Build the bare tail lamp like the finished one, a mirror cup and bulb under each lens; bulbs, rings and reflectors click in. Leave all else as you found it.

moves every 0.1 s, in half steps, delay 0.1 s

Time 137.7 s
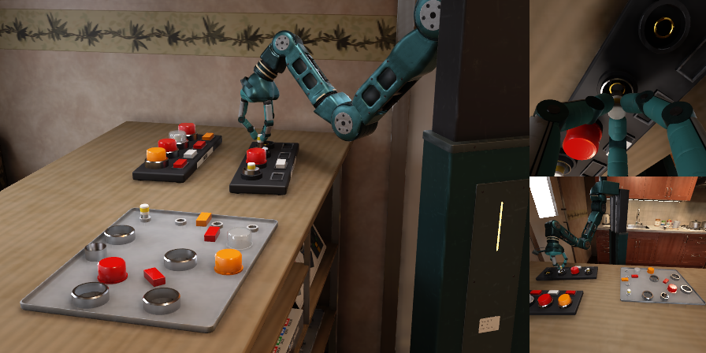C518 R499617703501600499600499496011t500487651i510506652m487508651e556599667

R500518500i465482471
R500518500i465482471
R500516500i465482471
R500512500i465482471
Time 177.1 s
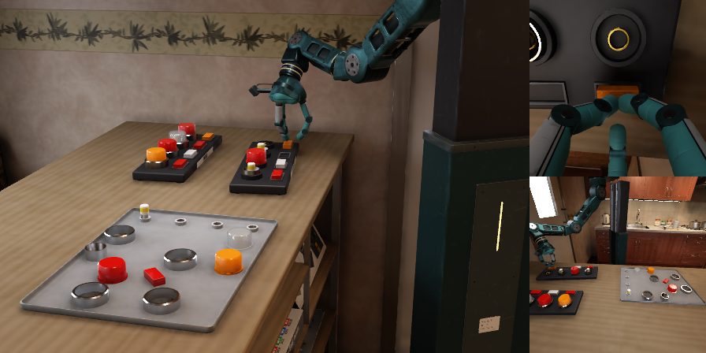C518 R518622722500600500559500581014t500493653i508504653m474515653e564568681

R500520500m505497500
R500524500
R500532500m505497500
R500538500m505497500
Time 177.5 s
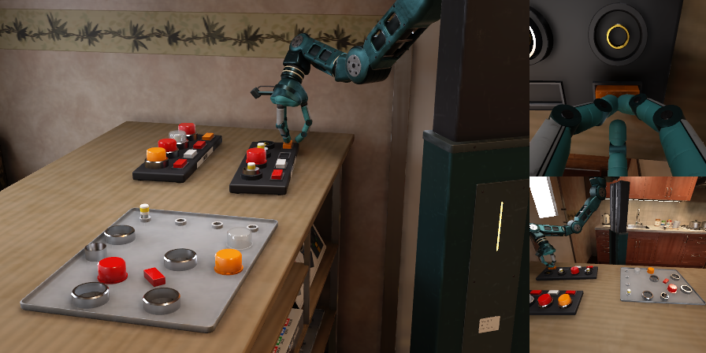C518 R518624722500600501559499581009t500493654i506504654m479512653e564568681

R500540500m505497500
R500544500m505497500
Rm505497500
Rm505497499
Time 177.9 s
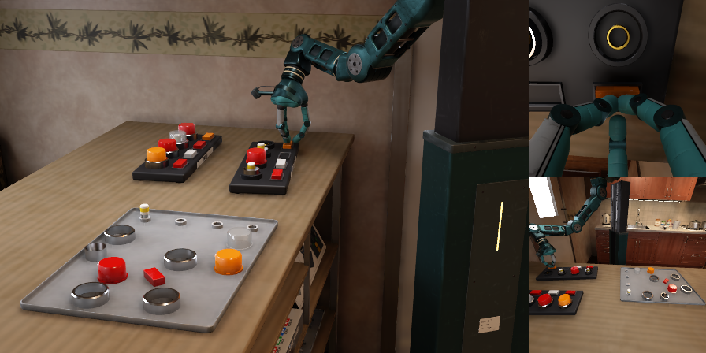C518 R518624722499600501559500581005t500493653i507504653m485509653e564567682

Rm505497499
Rm505497500
R500540500
R500520500m504498500
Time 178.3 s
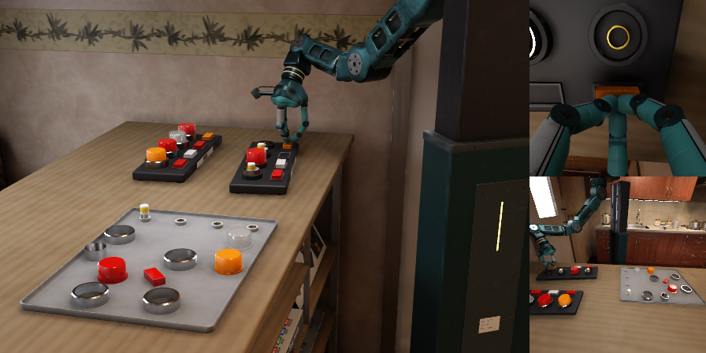C518 R518624722499600501559500581001t500493653i507504653m490506652e564567682

R500498500m505497499
R500484500t500517490i479488485m520489486
R500474500t500532477i463478464m536479466
R503478497t500541463i454474441m544475445
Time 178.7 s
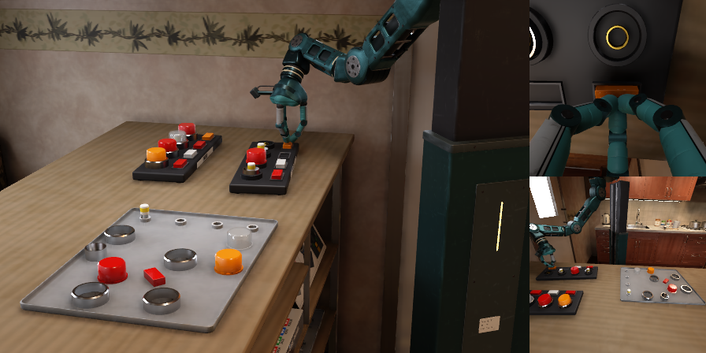C518 R518623723500600500559500581000t500493653i506504654m493504653e565568681

Rt500540464i455474443m542476447
Rm542476448
hold
hold
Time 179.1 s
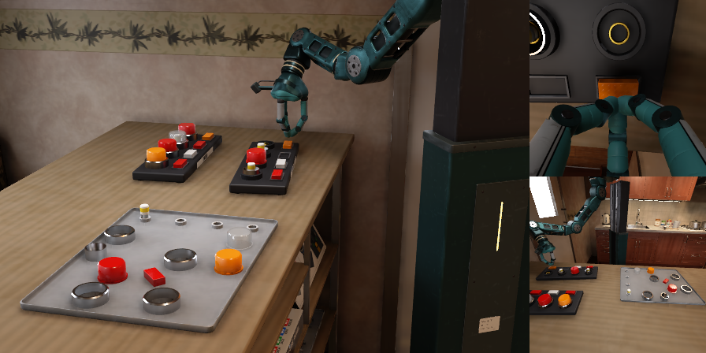C518 R519620722500600501559499581000t500495652i505503653m495503651e564568681

R500500500t500537468i457475448m540477453
Rt500504497i482490484m510494493
Rt500495500i511506500m496502501
Ri513508501
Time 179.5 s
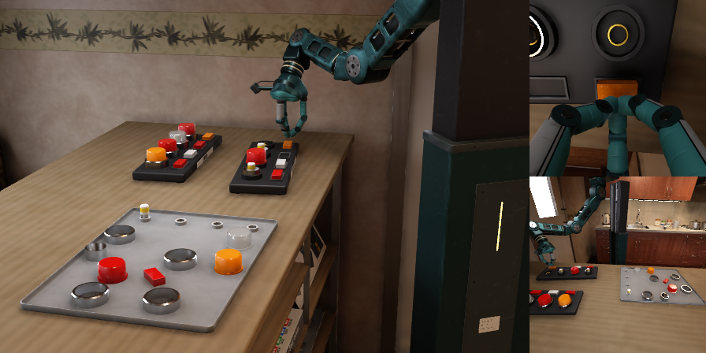C518 R518620722500600500559499581000t500494653i505503653m495503651e564568681

Ri516509503
Ri519511504
Ri520511502
Ri519511501
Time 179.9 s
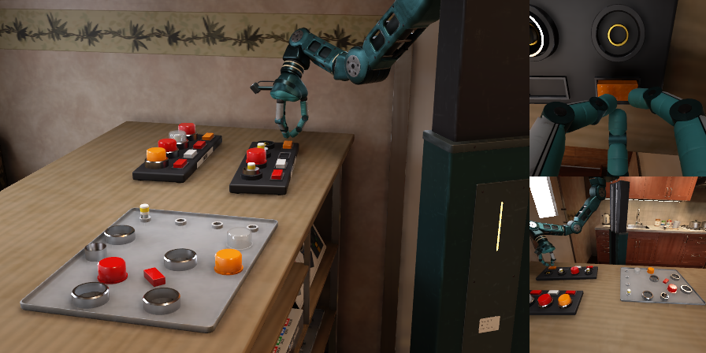C518 R518620722500600500559499581013t500490652i521512654m491505652e564568681

Ri519511499
Ri520511498
Ri519511497
hold
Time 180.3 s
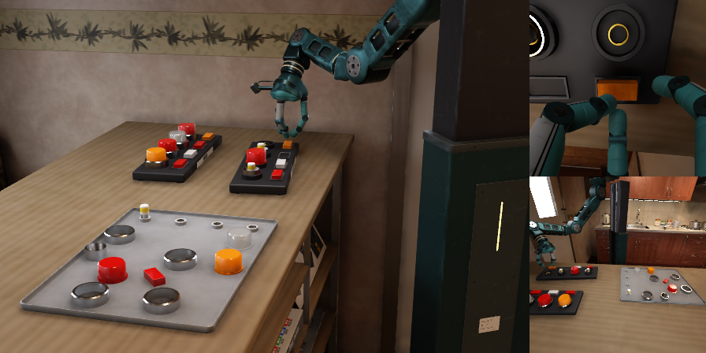C518 R518620722500600500559499581031t500490652i544525655m491505652e564568681

hold
hold
R500494500
R498486501
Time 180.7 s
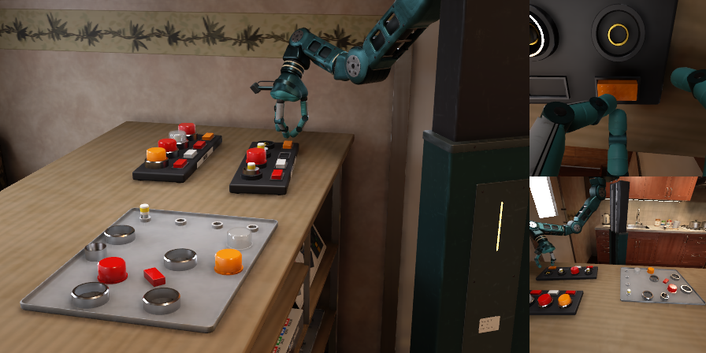C518 R518620722500600500559499581040t500490652i556533653m491505652e564568681

R497478503
R496474506
R489474512
R485476518
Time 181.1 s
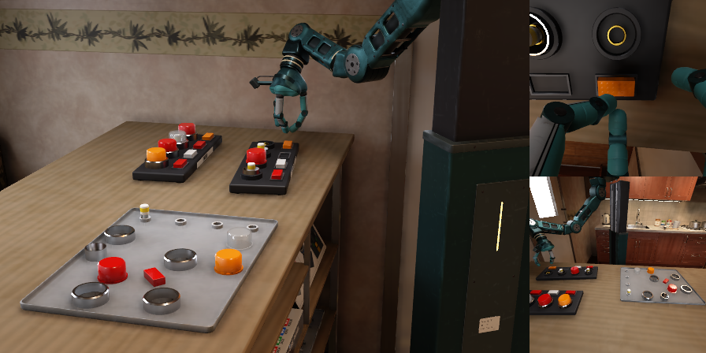C518 R518616723500600501559499581041t500490652i557533652m491505652e564567682

R483482518
R486490515
R491496509
hold
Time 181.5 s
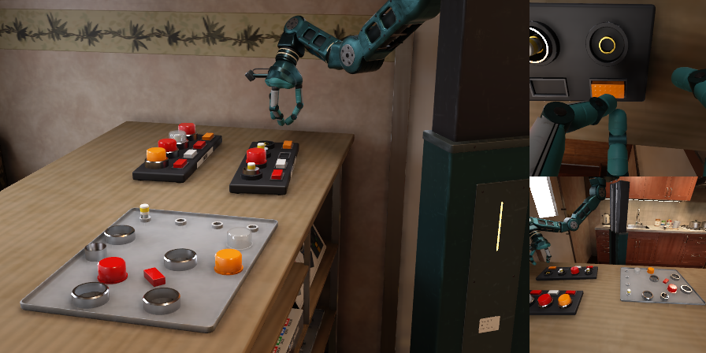C518 R515613726501600500559499581041t500490652i557533652m491505652e561562686

hold
hold
B496500500
B484500500
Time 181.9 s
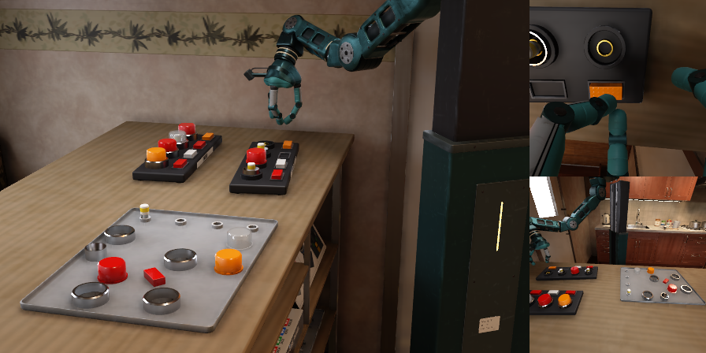C518 R514612727500600500559499581041t500490652i557533652m491505652e561561686

B468500500
B455500500
B448500500
R504494492 B449500500
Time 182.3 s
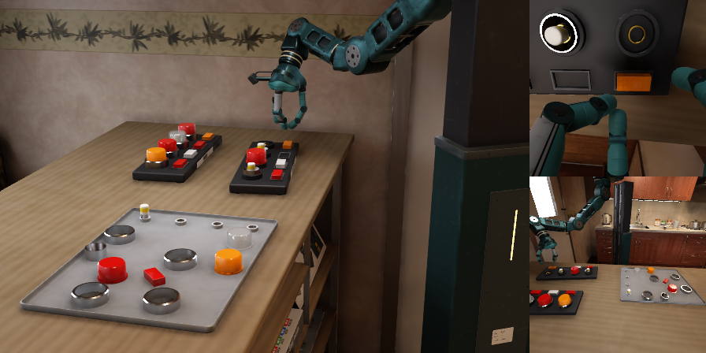C518 R518613714501600500559500581041t500490652i557533652m491505652e564561675

B458500500
B472500499
B489500500
B499500504
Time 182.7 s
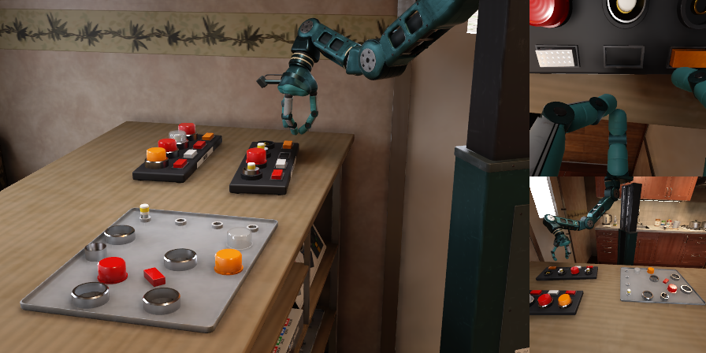C518 R523612697500600501559499581041t500490652i557533652m491505652e569561658

R498504507498500501500 B502500512
B501500521
R498498494 B500500529
B500500537
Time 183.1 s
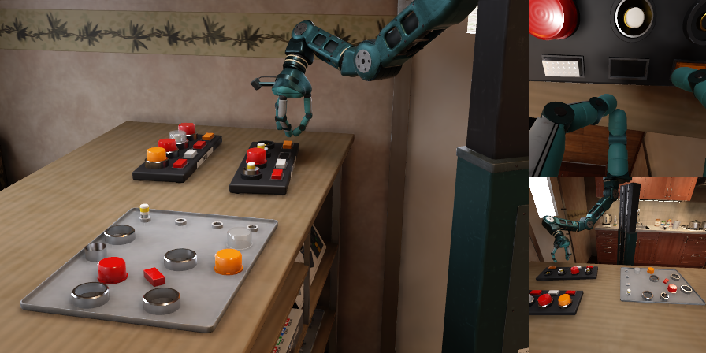C518 R518613695500600500555500583041t500490652i557533652m491505652e567561657

R499498496 B499500544
B500500550
B500500556
B500500562
